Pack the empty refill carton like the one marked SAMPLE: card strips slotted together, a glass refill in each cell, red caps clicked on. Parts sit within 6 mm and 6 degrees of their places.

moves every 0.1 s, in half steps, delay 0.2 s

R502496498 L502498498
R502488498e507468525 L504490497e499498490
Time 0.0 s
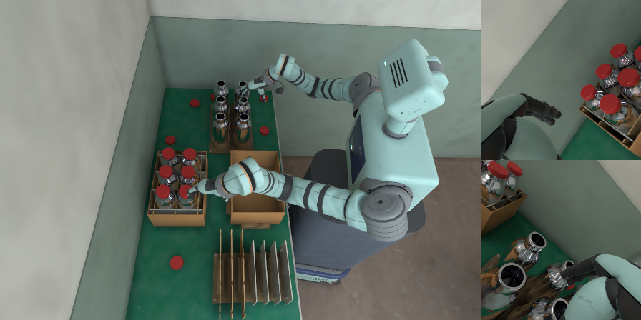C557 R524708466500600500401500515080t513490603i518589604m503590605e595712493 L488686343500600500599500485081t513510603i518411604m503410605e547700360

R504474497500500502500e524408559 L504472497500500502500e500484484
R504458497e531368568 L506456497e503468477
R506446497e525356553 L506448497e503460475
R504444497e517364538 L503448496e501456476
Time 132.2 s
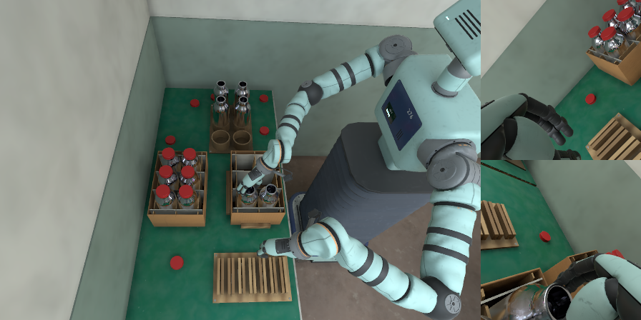C557 R521725369499600500411499454038t513513605i520565605m505564605e574678447 L533695306500600499600500503016t512474605i520446605m505446606e622669277

Rt500490499i500510500m500511500
Rt500489500i500512500m500512500
Rt500493501i500507500m500508500
Ri500501500m500502500
Rm500499500
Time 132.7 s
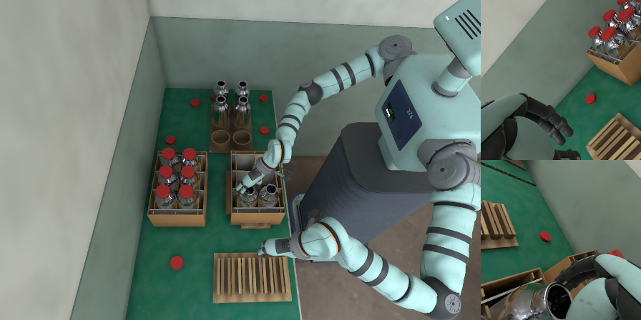C557 R521725369499600500411499454056t512505604i520575606m505574605e574678447 L533695306500600499600500503016t512474605i520446605m505446606e622669277

R502492502t500501500
R502470502
R502448506
R503434526500504500500e483474525
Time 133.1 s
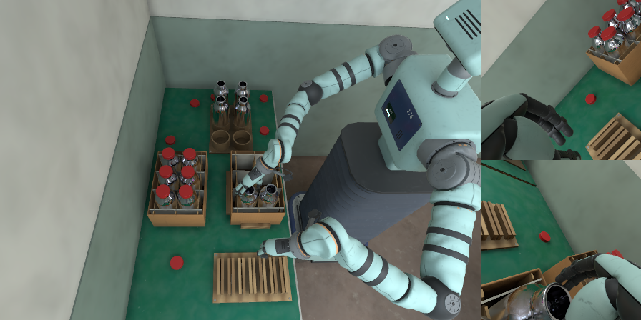C557 R521724369499600500411500454061t512503605i520576606m505576605e574678447 L533695306500600499600500503016t512474605i520446605m505446606e622669277

R501434552500506500500
R498458578500510500500
R497484598500514498500
R496496606500514498500
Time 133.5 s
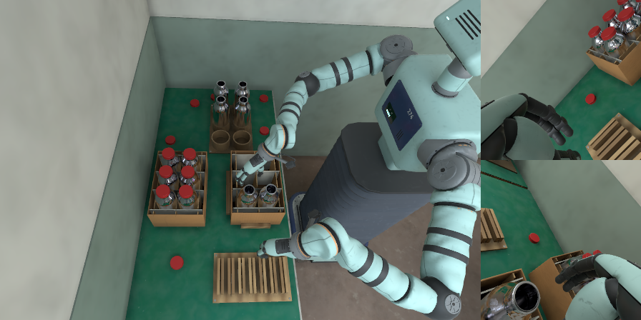C557 R520711376499600500410499457060t512503605i520576606m505576605e571673454 L533695306500600500600500503016t512474605i520446605m505446606e622668277

R496498606502514500500
R498498604502516498500
R498498604500516498500
R496498606500514500500
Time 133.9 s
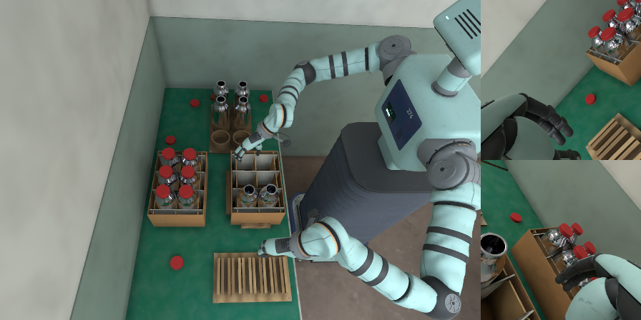C557 R519711399499600500405499467060t512503605i520576606m505576605e572676473 L532695307500600500600500503016t512474605i520446605m505446606e622669277

R496498606500514500500e522492577
R498500606502516498500
R496498606502516498500
R496498604500514500500
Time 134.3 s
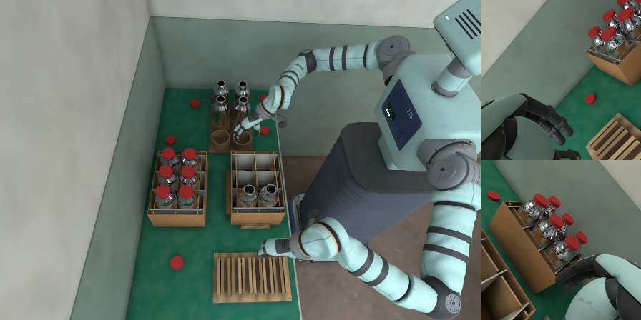C557 R518711422499600500402499478060t512503605i520576606m505576605e577676491 L533695306500600500600500503016t512474605i520446605m505446606e622669277

R498498604500514500500
R498498604500516498500
R496498604500516498500
R496498602500514500500
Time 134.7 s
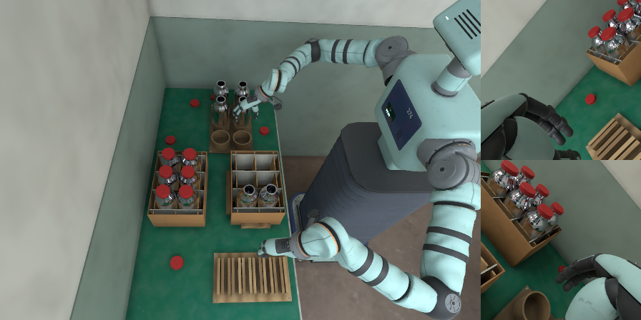C557 R517711445499600500401499490060t512503605i520576606m505576605e585674506 L533695306500600500600500503016t512474605i520446605m505446606e622669277

R496498602502514500500
R496500600502514500500
R499506592500514500500
R501516560500510500500
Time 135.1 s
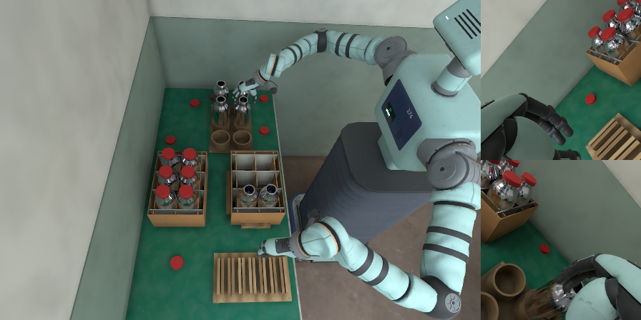C557 R516711468500600500400500501060t512503605i520576606m505576605e593670518 L533695307500600499600500503016t512474605i520446605m505446606e622669277

R500526528
R499518510
hold
hold
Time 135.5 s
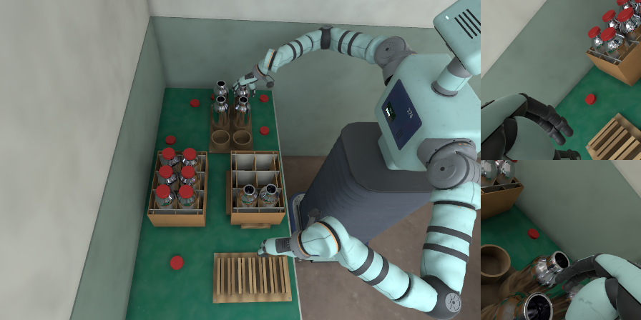C557 R515716479500600500400500507060t512503605i520576606m505576605e599670522 L533695307500600499600500503016t512474605i520446605m505446606e622669277

hold
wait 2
R502498498
hold
hold
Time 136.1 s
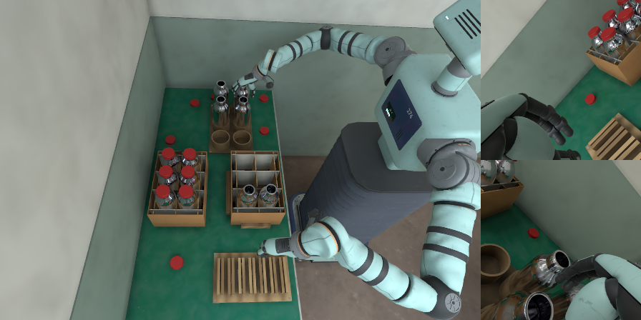C557 R515716479500600500400500507060t512503605i520576606m505576605e599670522 L533695307500600499600500503016t512474605i520446605m505446606e622669277

hold
R502496500e500514494
Re507544484
R502498500e511564475
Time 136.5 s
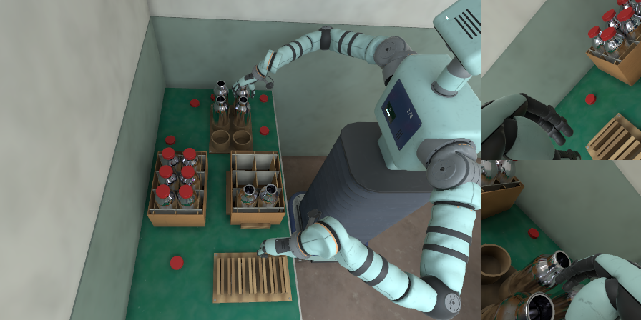C557 R515716479500600500400500507060t512503605i520576606m505576605e599670522 L533695307500600499600500503016t512474605i520446605m505446606e622669277

Re510570464
Re510572457
Re509570450
Re504546462
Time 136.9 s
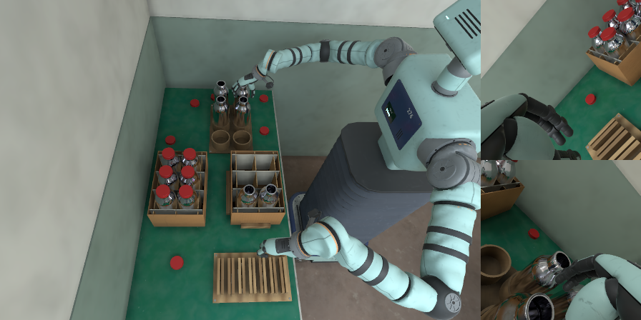C557 R515716479500600500400500507060t512503605i520576606m505576605e601682517 L533695307500600499600500503016t512474605i520446605m505446606e622669277

R502498500
hold
hold
hold
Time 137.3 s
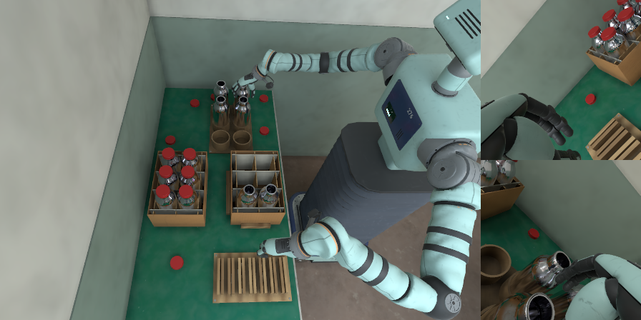C557 R515716479500600500400500507060t512503605i520576606m505576605e602692510 L533695306500600499600500503016t512474605i520446605m505446606e622669277

R504514500t500504500i500496500m500495500
R504530500
R502532500500500502500m500495500
R502528500t500503500i500496500m500495500
R504518500t500503500i500496500m500495500
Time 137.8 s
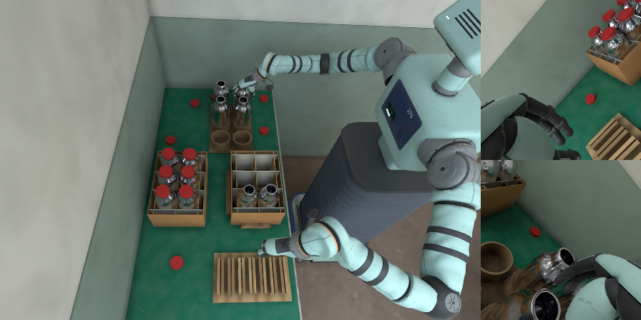C557 R515720479500600500400500507054t512505605i520573606m505572605e604693510 L533695307500600499600500503016t512474605i520446605m505446606e622669277

R502508500t500504500i500496500m500495500
Ri500496500m500495500
Rt500504500i500495500m500495500
Rt500504500i500495500m500495500
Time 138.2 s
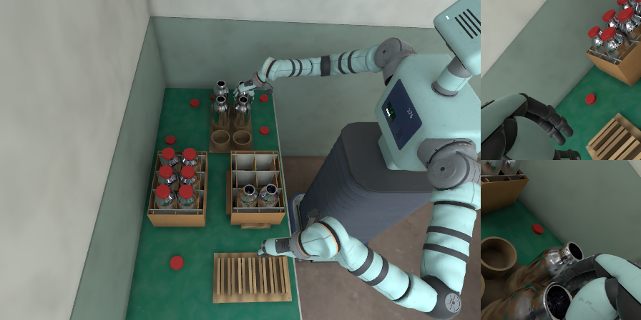C557 R515724479499600500400499507046t513509605i520569606m505567605e605695509 L533695307500600499600500503016t512474605i520446605m505446606e622669277

Rt500504500i500494500m500494500
Rt500499500i500494500m500499500
Ri500494500
Rt501510499i499496499m500495498
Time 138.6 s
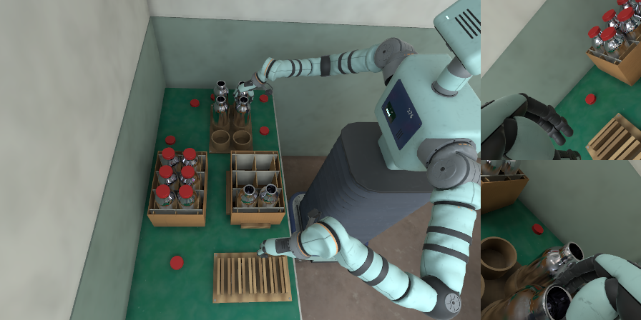C557 R515724479499600500400499507038t513512605i520563606m505562606e605695509 L533695307500600499600500503016t512474605i520446605m505446606e622669277

R502494500t502529493i498489497m500487495
R502474500t503535489i498486495m500485494
R502450502t503532490
R504438500t503533489i498483495m500484494
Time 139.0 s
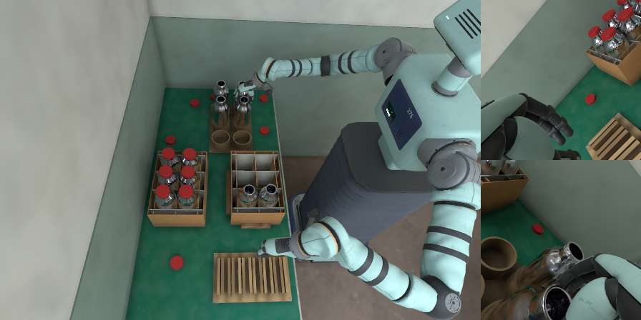C557 R515724479499600500400499507035t513513605i520561606m505560605e605695509 L533695307500600499600500503016t512474605i520446605m505446606e622669277

R504428500t503535488i497482495m499482493
R502412500t504539485i497480494m499480492
R502404496t504541482i497478493m499479491
R507404478500498500500
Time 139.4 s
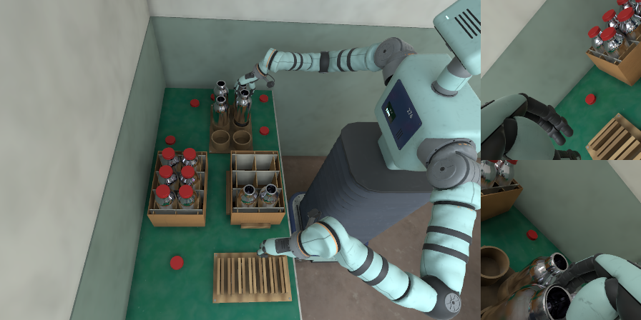C557 R516712479499600500400499507034t513514604i521561605m505561605e602691511 L533695307500600499600500503016t512474605i520446605m505446606e622669277

R513416455500494500500
R520446429500488500500
R527476409500484498500e470500468
R530492399500482498500e470510460
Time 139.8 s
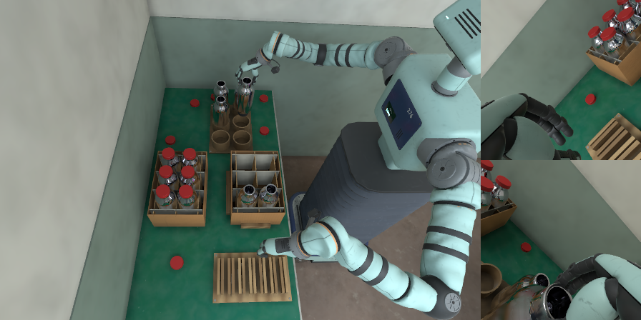C557 R517692474499600500400499505033t513515604i520561605m504560605e595682511 L533695307500600499600500503016t512474605i520446605m505446606e622669277

R530496397498482500500e470508456
R530498399498484500500e472506454
R530498399500484500500e471506450
R530498399500482500500e471506446
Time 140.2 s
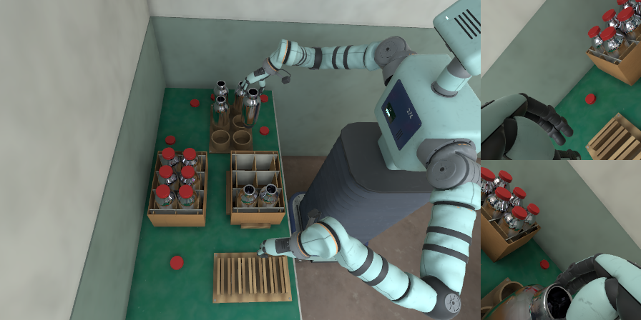C557 R523690452499600500400499492033t513515604i520561605m504560605e588683503 L532695306500600499600500503016t512474605i520446605m505446606e622669277

R530498401498482500500e471504442
R530498401498484500500e473502438
R530498399498482500500e476500435
R530496399498482500500e478498433
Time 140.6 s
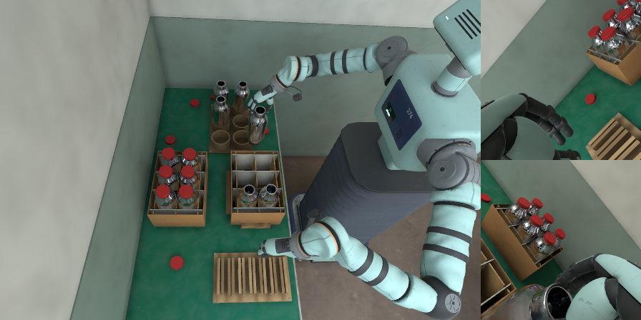C557 R529690429499600500402499479033t513515604i520561605m504560605e582684492 L533695306500600499600500503016t512474605i520446605m505446606e622669277

R530498401500484500500e482498429
R529498403500484500500
R529496407498484500500
R522496429498486500500
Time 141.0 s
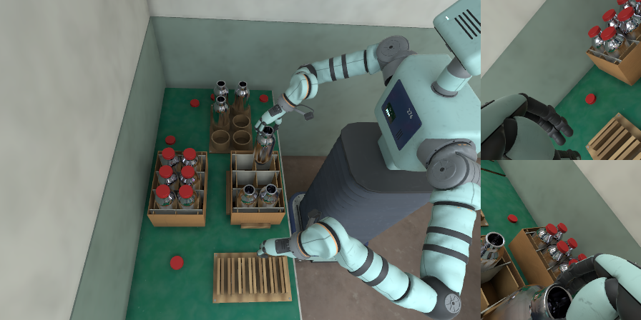C557 R535691406499600501406499466033t513515604i520561605m504560605e577684476 L533695306500600499600500503016t512474605i520446605m505446606e622669277

R515496455498490500500
R509496478
hold
hold
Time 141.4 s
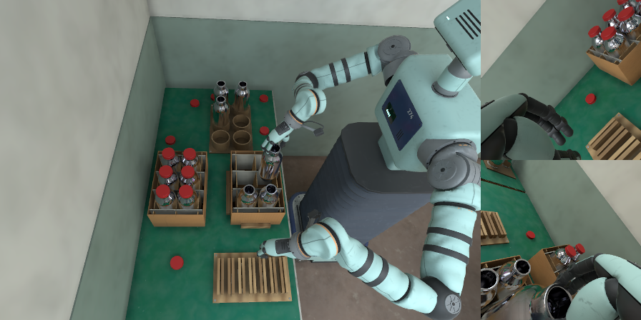C557 R539691390500600501410500457033t513515604i520561605m504560605e575682464 L533695306500600499600500503016t512474605i520446605m505446606e622668277

Rt503540483
hold
hold
R502496504
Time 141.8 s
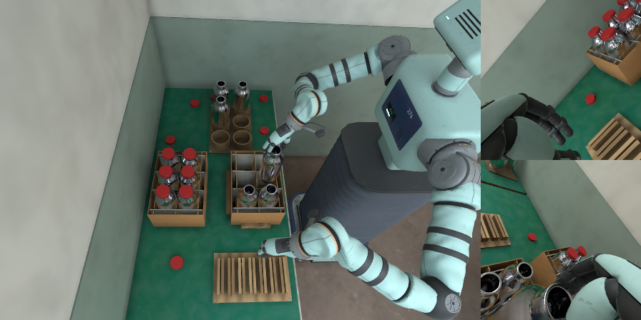C557 R540691389500600500410500457033t513515604i520561605m504560605e575682464 L533695306500600499600500503016t512474605i520446605m505446606e622668277

hold
hold
hold
R504518502
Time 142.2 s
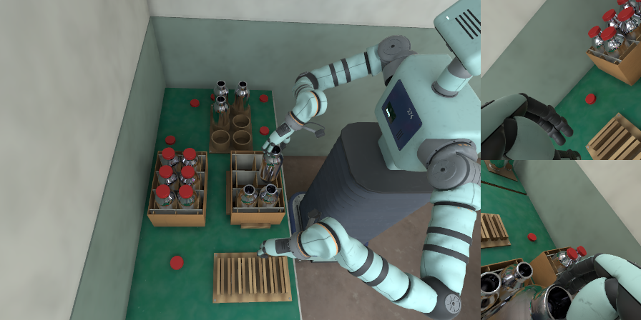C557 R540691389500600500410500457033t512515604i520561605m504561605e575682464 L533695306500600499600500503016t512474605i520446605m505446606e622668277

R504538502
R504544504
R504542504
R504538504
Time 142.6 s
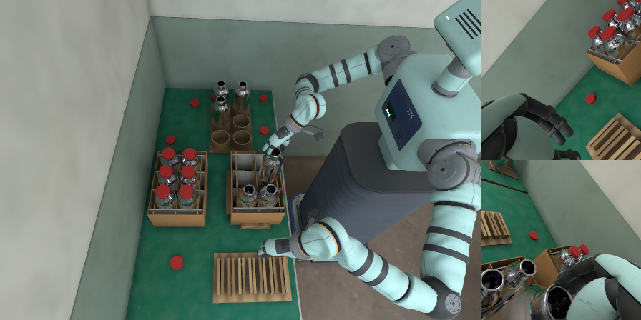C557 R540696389500600500410500457033t512515604i520561605m504561605e576685465 L533695306500600499600500503016t512474605i520446605m505446606e622668277

R502534502
R502536502
R504538502
R502546502
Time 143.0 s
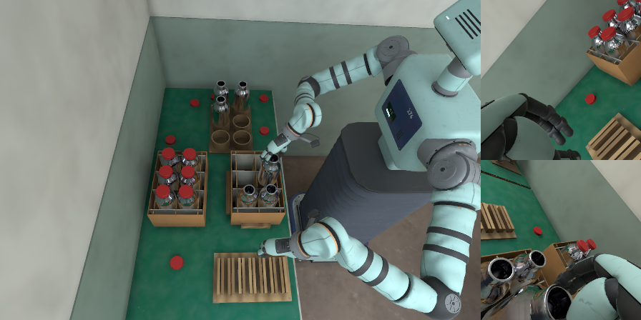C557 R540705389500600500410500457033t512515604i520561605m504561605e579689467 L533695306500600499600500503016t512474605i520446605m505446606e622668277

R502554502
R504552502
R502544502
R502532502
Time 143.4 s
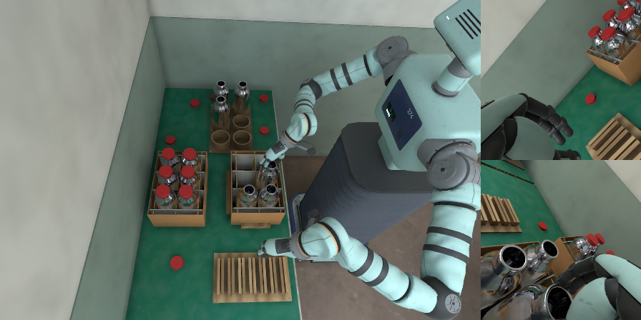C557 R540717389500600500410500457033t512515604i520561605m504561605e583694468 L533695306500600499600500503016t512474605i520446605m505446606e622668277

R502520502
R504508502
hold
R502496502
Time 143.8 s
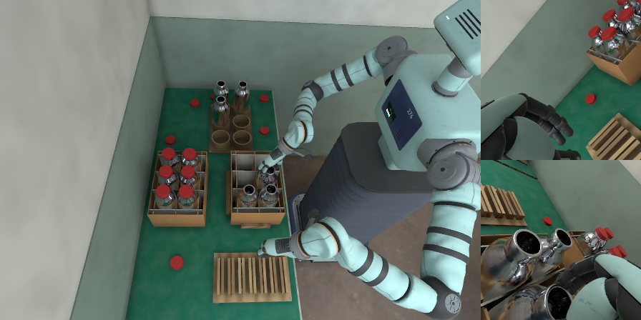C557 R540725389500600500410500457033t511515604i520561605m504561605e585696469 L533695306500600499600500503016t512474605i520446605m505446606e622668277

hold
R502496502t503532490i498483495m501483494
Rt501511498i499494499m501494498
Rt500499500i500501500m499500500
Rt500499500i500502500m499501500
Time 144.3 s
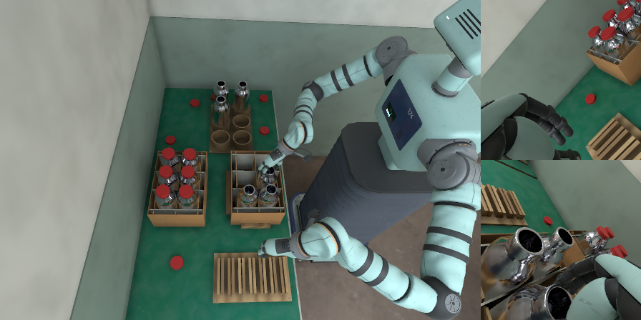C557 R540725389500600500410500457033t511515604i520561605m504561605e585696469 L533695306500600499600500503016t512474605i520446605m505446606e622669277

Rt500499500i500502500m499502500
Rt500499500i500502500m500502500
Rt501495499i500505500m500506500
Rt501492500i500510500m501511500
